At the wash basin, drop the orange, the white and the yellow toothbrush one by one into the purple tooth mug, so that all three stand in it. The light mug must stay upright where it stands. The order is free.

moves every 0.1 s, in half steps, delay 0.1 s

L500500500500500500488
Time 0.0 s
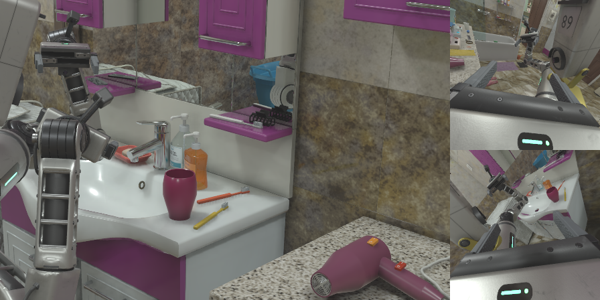C518 R438596579498523597590543492110e434653505 L416585659526512404404494473110e414648725

L516512505504504498500
L540528515511508493487
L564544525520512491500
L576554529523514488487
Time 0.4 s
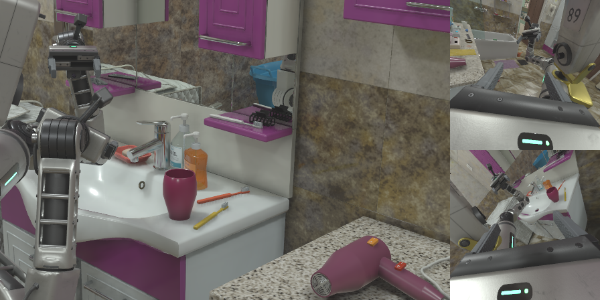C518 R438596579498523597590543492110e434653505 L422589661523516404403499477086e416650723

L580560530526516488500
L583562529526514488488e489510503
L583564529528514489500e459494525
L583566529527514490488e452476534
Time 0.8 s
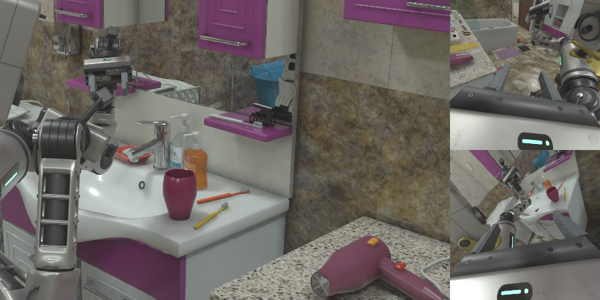C518 R439596579498523597590543492110e434653505 L439601667514532406401511489061e418655720

L583566529527514490500e456458534
L583566529528514489488e468446530
L583566529530514490500e489442519
L583568529528512491494e513452506
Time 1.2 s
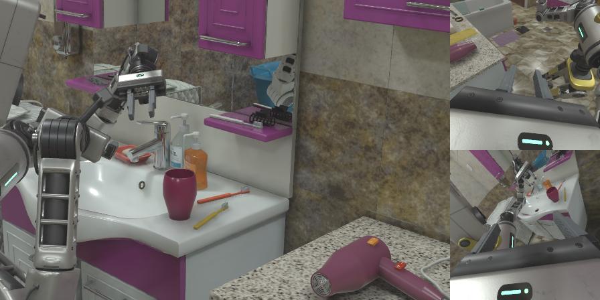C518 R438596579498523597590543492110e434653505 L457616674506550413402518504037e410647727

L583568529528512491500e533470492
L583568529530512490500e544474485
L581568528530512490500e544476482
L580570527530512493500e543476479
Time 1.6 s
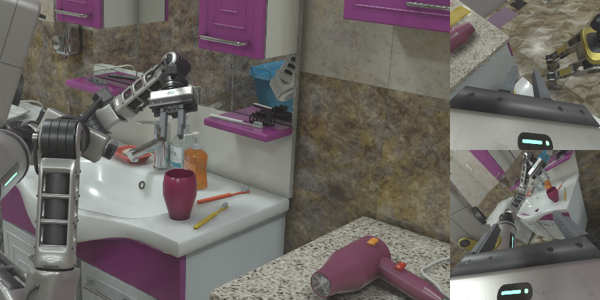C518 R438596579498523597590543492110e434653505 L474631680501566425404522518031e416640726

L578574529532512494500e542476476
L576576532532512494500e541474475
L571578538532512494500e542476474
L563580543532512494500
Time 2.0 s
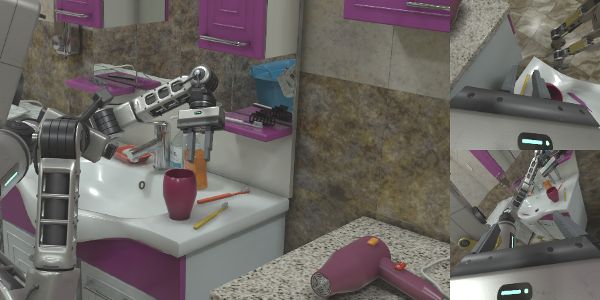C518 R438596579498523597590543492110e434653505 L488645685497579439407520530031e425634721

L554586546533510496500
L544590550532510498500
L528588554529510501500
L511584556528508503500
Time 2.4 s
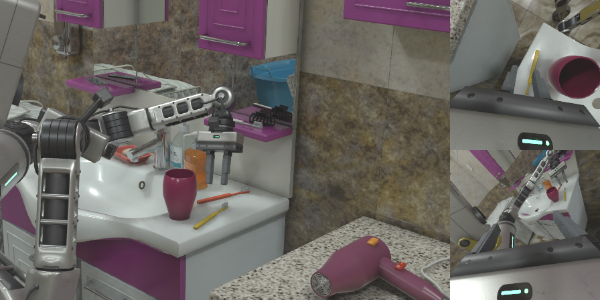C518 R438596579498523597590543492110e434653505 L500666697493592462411512544031e433634715

L499570548522506502500
L493550535515504502500
L493530524510502503500
hold
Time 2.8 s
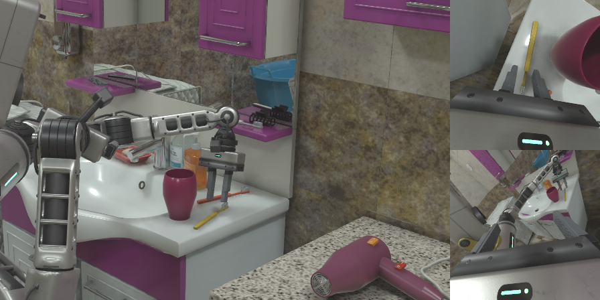C518 R438596579498523597590543492110e434653505 L500679705490596475413503548031e434637714

hold
hold
hold
L500504500
L497522501
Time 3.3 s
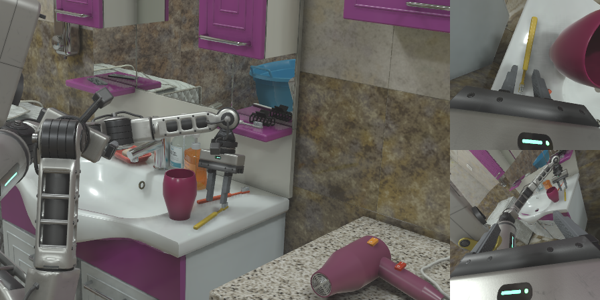C518 R438596579498523597590543492110e434653505 L499680707489597476413502549031e434637714

L497542501
L498542499498500499500
L498528496
L497512498
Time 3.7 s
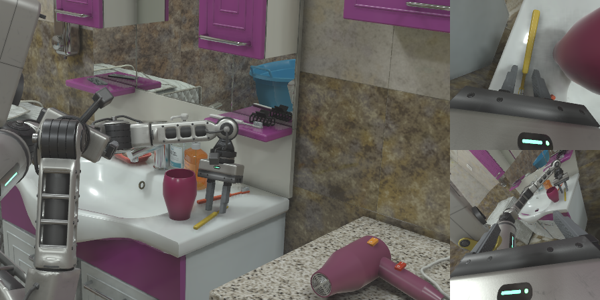C518 R438596579498523597590543492110e434653505 L499687706489596476413502549031e433640714

hold
hold
L500500500500500500469
hold
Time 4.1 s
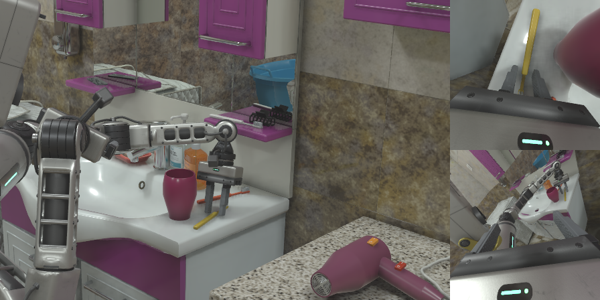C518 R438596579498523597590543492110e434653505 L499688706489596476413503549031e433640714

hold
hold
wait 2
L507470500507504492500
L514438499513510487500
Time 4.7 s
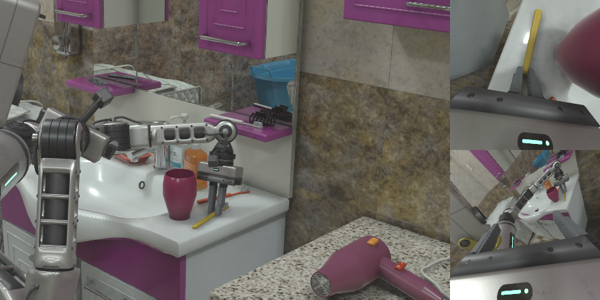C518 R438596579498523597590543492110e434653505 L499688706489596476413503549012e433640715

L517418491517514480500
L518418483519516476500
L515420479520518475500
L514424476520520475500
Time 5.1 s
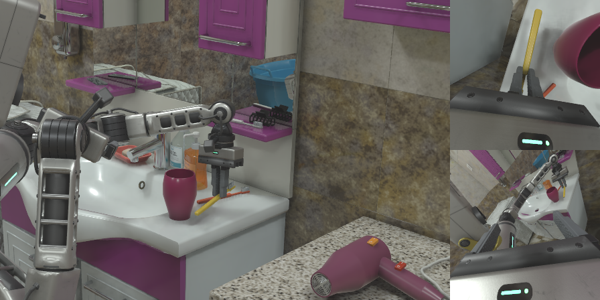C518 R438596579498523597590543492110e434653505 L502673705501599488418508557012e431635717

L511428478520520475500
L508432484520522475500
L504438489518522474500
L502442489517522475500
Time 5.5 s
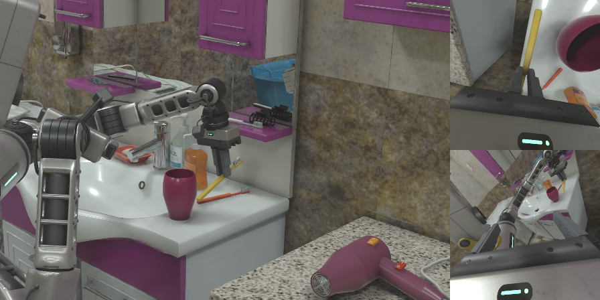C518 R438596579498523597590543492110e434653505 L504659700517599500428513569012e429630718

L500446493517524475500
L497450493517524475500
L494452499517524475500
L491454499516524477500
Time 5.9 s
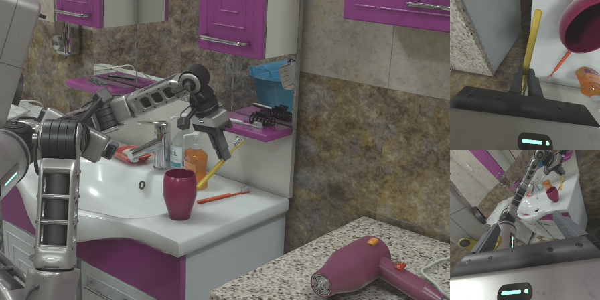C518 R438596579498523597590543492110e434653505 L504646698538592509446515583012e425628721

L491458499516526477500
L490460501516526477500
L486464503514526476500
L482468503514526476500
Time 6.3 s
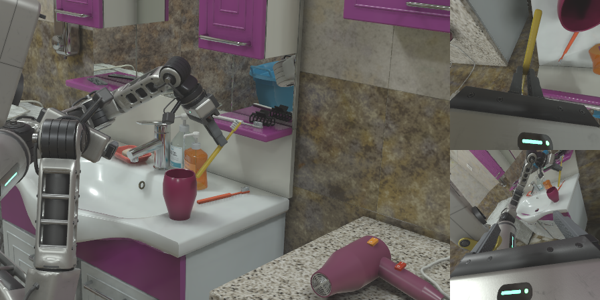C518 R438596579498523597590543492110e434653505 L502636698556582511465511593012e418627725

L480474502513526475500
L477480503512528477500
L475486503512528477500
L471490506510528476500
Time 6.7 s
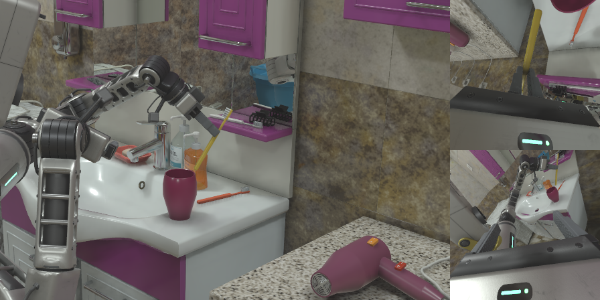C518 R438596579498523597590543492110e434653505 L498630699571570506486506599012e406627730

L468496506509528477500
L466502505507528481500
L471504506505524484500
L476506504504518486500
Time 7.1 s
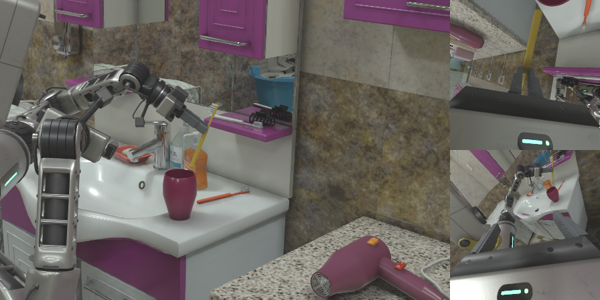C518 R438596579498523597590543492110e434653505 L491629700582557494507499600012e387627734

L487504502
L496502500499502497500
hold
L502500501500500500500
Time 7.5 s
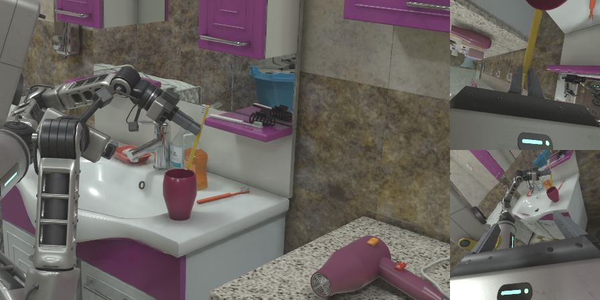C518 R438596579498523597590543492110e434653505 L488630701585552488515497599012e379625734

hold
L499504502
L492524502
L485548505502502501500
L482562506
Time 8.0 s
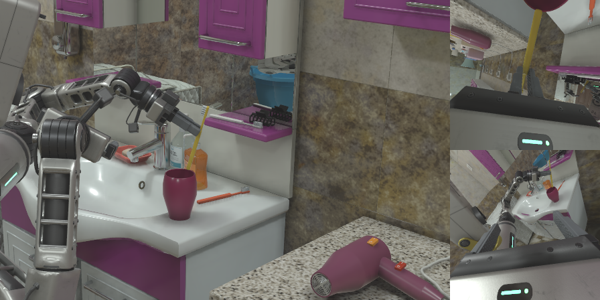C518 R438596579498523597590543492110e434653505 L488631701585551488515497599012e377625734

L481568505
L479570504e466498494
L479568504
L482562506
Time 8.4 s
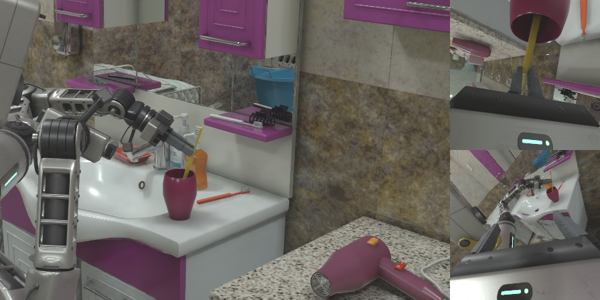C518 R438596579498523597590543492110e434653505 L483646702585552488516496599012e369624732

L484556504
L489542503
L492528502500500500515
L496514500
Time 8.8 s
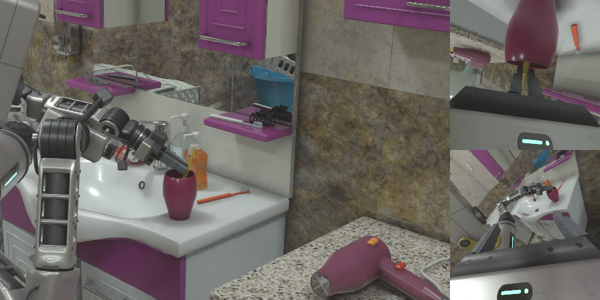C518 R438596579498523597590543492110e434653505 L480658703585552488516497599012e365623731

hold
hold
L500500500
hold
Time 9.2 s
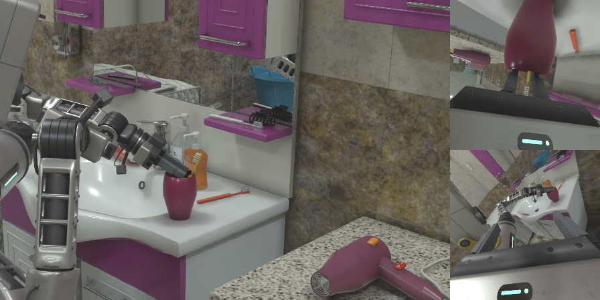C518 R438596579498523597590543492110e434653505 L480660703585552488516497599027e365623731

hold
L493474515500496507500
L486452531502494513500
L489450549504490521500e500496500
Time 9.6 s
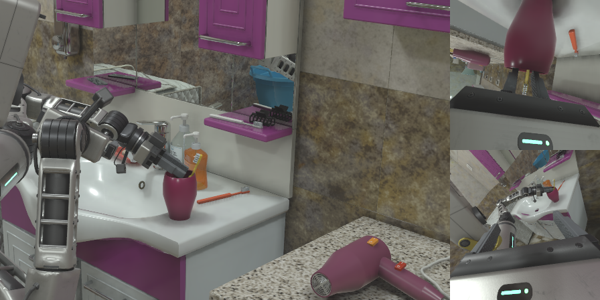C518 R438596579498523597590543492110e434653505 L479658704584553489515497599027e364622731

L498464564504484528500e524504507
L513482568505482531500e548510513
L525502567503480530504
L543526556501478529500
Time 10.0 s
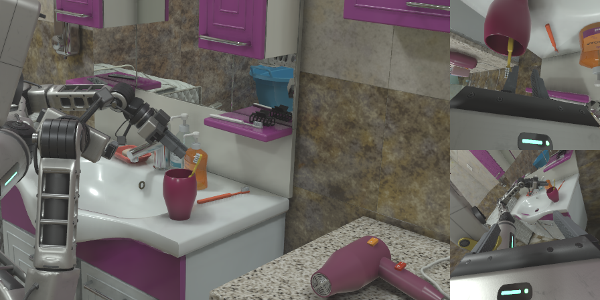C518 R438596579498523597590543492110e434653505 L478650715575566497507496600027e368622732

L558548547501476526504
L564564541499474525500
L562572540497472521500
L558576540493472519500
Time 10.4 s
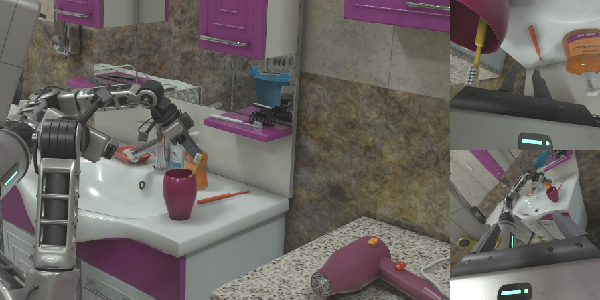C518 R438596579498523597590543492110e434653505 L490658727557581509490496599033e388627734

L551574540491470518500
L543570540492470516500
L537562539493474515500
L529548529496478511500
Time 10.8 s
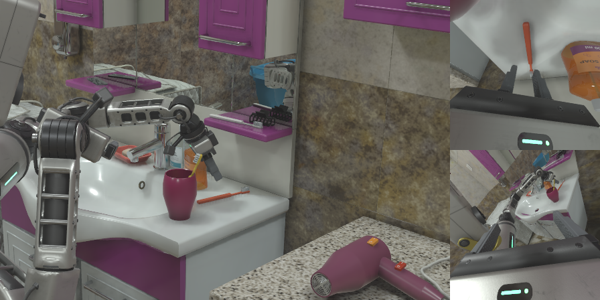C518 R438596579498523597590543492110e434653505 L501674735543589514469499595033e406633731

L520534521497484510500
L512516512
hold
hold
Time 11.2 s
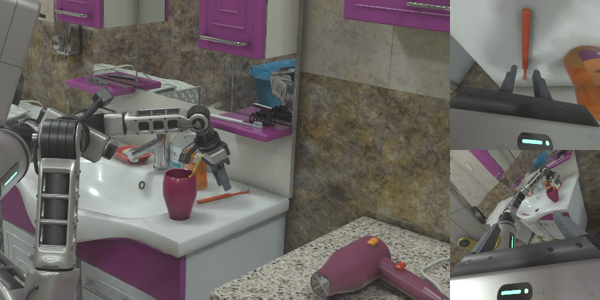C518 R438596579498523597590543492110e434653505 L505682740534593516459500591033e415637727

hold
hold
L507518504500498500500
L515534507501498498500
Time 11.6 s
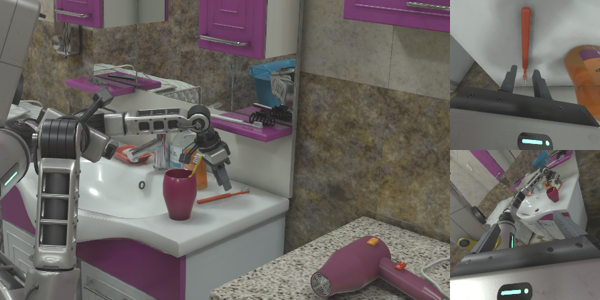C518 R438596579498523597590543492110e434653505 L505682740535593516459500591033e415637727

L514534504
L507522504
L503510502
hold
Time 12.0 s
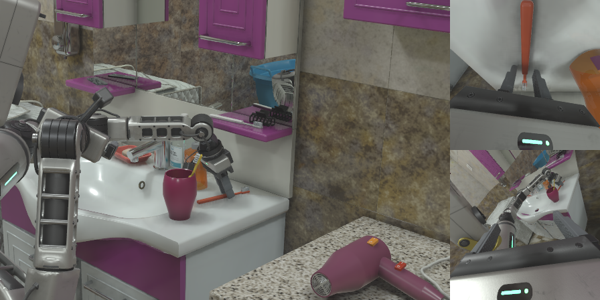C518 R438596579498523597590543492110e434653505 L508688741535592517458500591033e417639726

hold
L500500500500500500467
hold
hold
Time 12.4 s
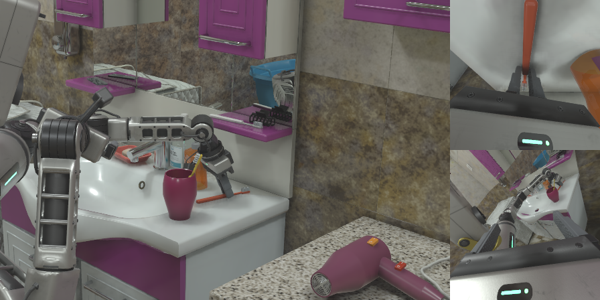C518 R438596579498523597590543492110e434653505 L508688741535592517458500591012e417639725

hold
hold
hold
L491478492502504492500
L480458486506510483500
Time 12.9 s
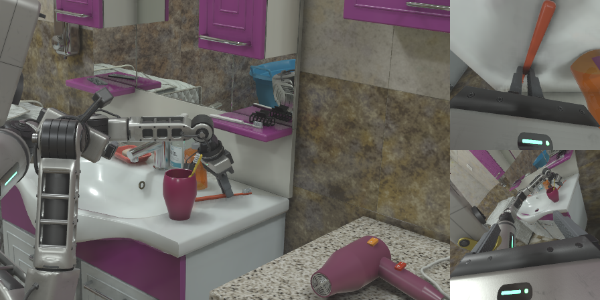C518 R438596579498523597590543492110e434653505 L508688741535592517458500591012e417639725

L477446484508514475500
L483448482509518473500
L485452482510518471500
L485452482510518468500
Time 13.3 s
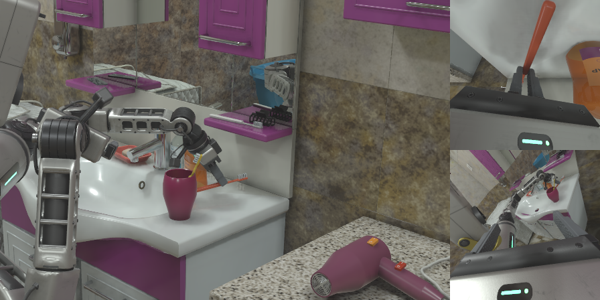C518 R438596579498523597590543492110e434653505 L504677738554583518469500595012e404634731

L485452482510518468500
L485454482511520470500
L486454480511520470500
L485452479509518470500
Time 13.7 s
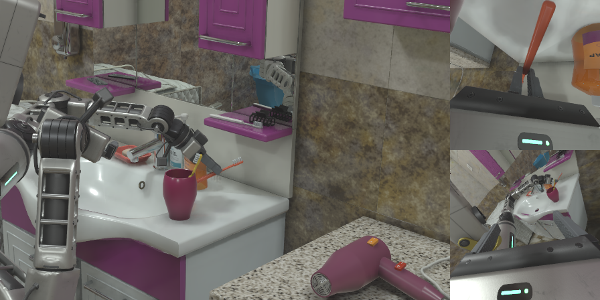C518 R438596579498523597590543492110e434653505 L500667734573566515482498598012e390628734

L484448476509518470500
L483446474510518471500
L481442470511520470500e449484495
L478436466510520468500
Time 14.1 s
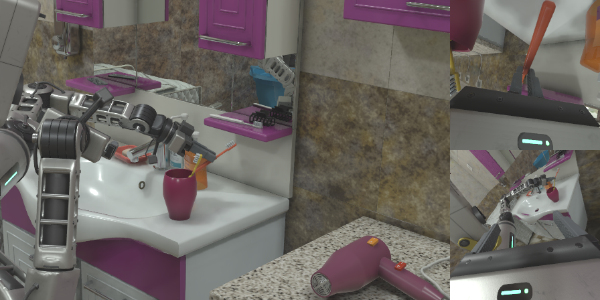C518 R438596579498523597590543492110e434653505 L497655728587548508494493600012e379622734

L475424459509520470500
L473418451508520472500
L472416441507520474500
L471426436504520474500
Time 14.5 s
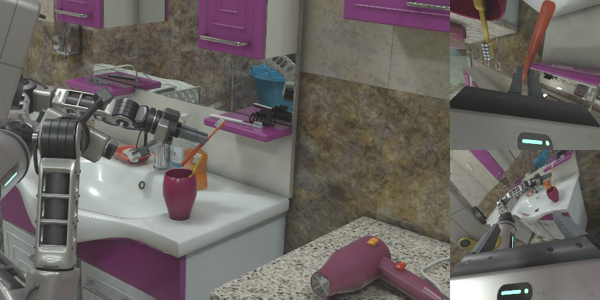C518 R438596579498523597590543492110e434653505 L491639719596527497507487599012e368619732

L470448433502522473500
L471470436502524473500
L471486440500526472500
L471496443499526474500
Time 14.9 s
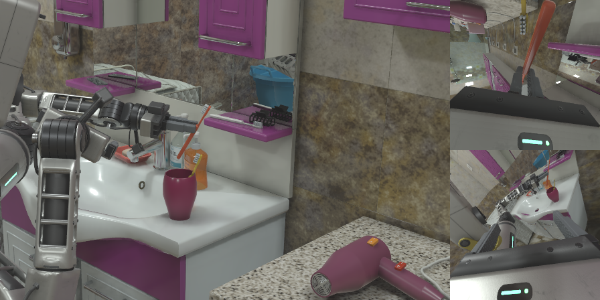C518 R438596579498523597590543492110e434653505 L485629705598508481520482596012e361623730

L472504446499526474500
L476508451500524477500
L480510460500520481500
L484510469499516486500
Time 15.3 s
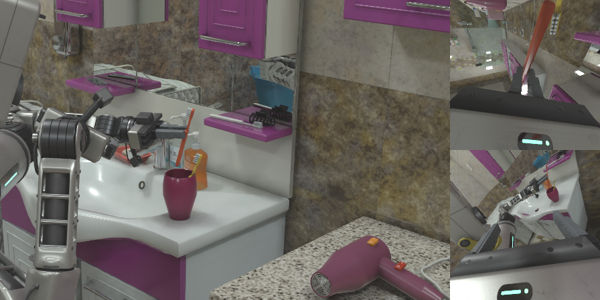C518 R438596579498523597590543492110e434653505 L479630694593490464533478592012e358636729

L491506483
L498502496499502497500
L500500500
hold
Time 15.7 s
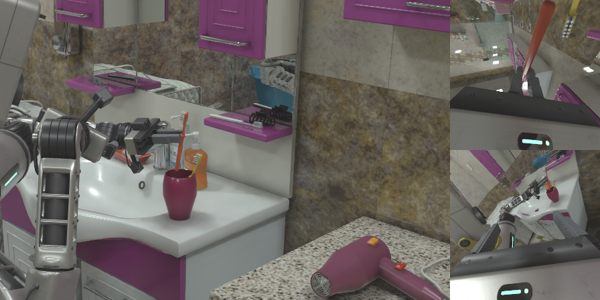C518 R438596579498523597590543492110e434653505 L478631691590485459537476590012e358640729

L499504502
L497526510500502500500
L494550517
L493564524
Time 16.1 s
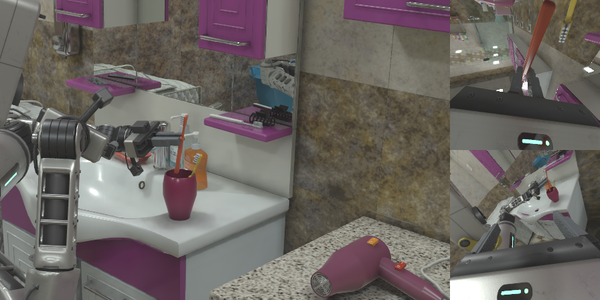C518 R438596579498523597590543492110e434653505 L477633691590485459537476590012e357640728

L493566524
L492564521
L493560519
L495546516
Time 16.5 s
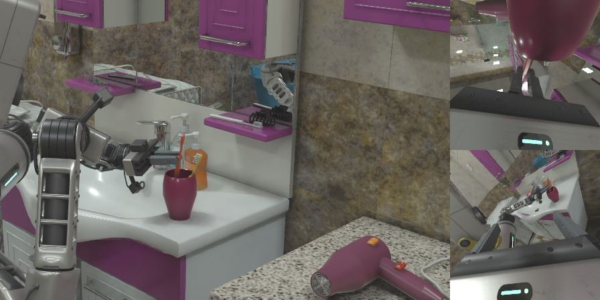C518 R438596579498523597590543492110e434653505 L476647696590485458538476590012e355643727

L497530510502500501515
L498514503
L499504502
hold
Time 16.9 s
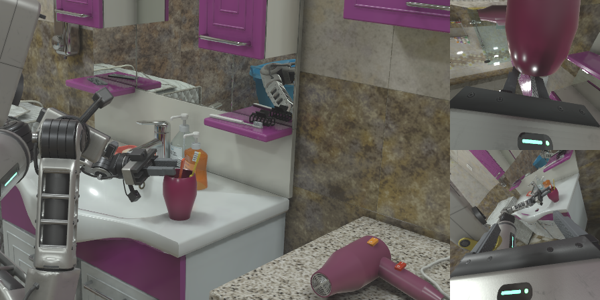C518 R438596579498523597590543492110e434653505 L475654698590486458538476589027e356644727

hold
hold
hold
L490480520497494505500
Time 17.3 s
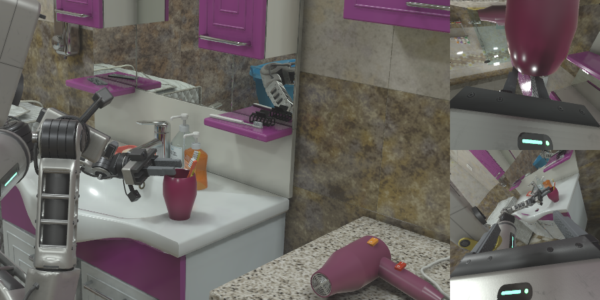C518 R438596579498523597590543492110e434653505 L475654699590486458538476589027e356644727

L481458542492486509500
L487448556489480514500
L503448560487474518500
L515452560486472520500
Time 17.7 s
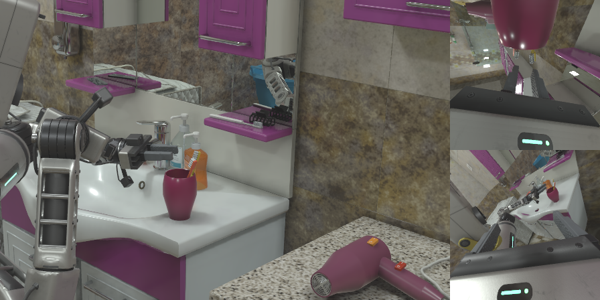C518 R438596579498523597590543492110e434653505 L473645708595491469529484594027e350639725

L519454561486470520500
L522458556486470520500
L525462552486470520500
L527466552487470518500
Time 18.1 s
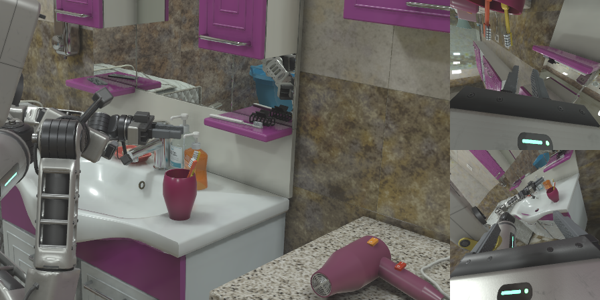C518 R438596579498523597590543492110e434653505 L477636720600504491509497600027e350631726

L531468549487470518500
L534474544490468517500
L537478539490466517504
L539480535491466515500
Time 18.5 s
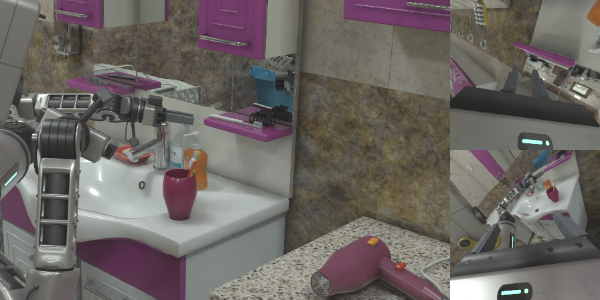C518 R438596579498523597590543492110e434653505 L484630730598517513486505599027e357627729

L541486532492466514505
L545492527492466514500
L549496523493464515504
L549498520494464513500
